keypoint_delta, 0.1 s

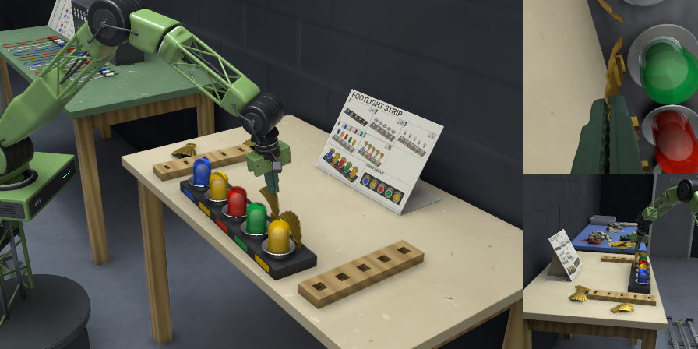R 35 819 1538, 13 99 8, -85 16 -50, 3. Base. Camera 959, 0 44 90, 100 0 0

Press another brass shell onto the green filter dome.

R500499501495500498503499502
